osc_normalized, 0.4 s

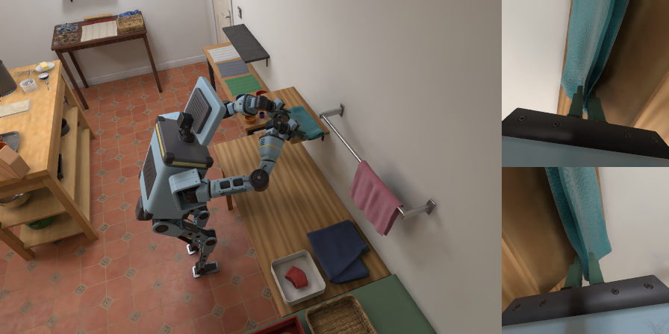R 732 -95 1146, 83 1 -56, 56 0 83, 12. L 733 109 1145, 82 1 -58, -58 -1 -82, 9. Base. Camera 65 -1305 2349, 19 65 -73, 94 -33 -4

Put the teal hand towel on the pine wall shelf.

[0.006, 0.006, 0.017, 0.000, 0.009, 0.000, 0.49, 0.009, 0.006, 0.025, -0.002, 0.001, -0.003, 0.56, 0.000, 0.000, 0.000]
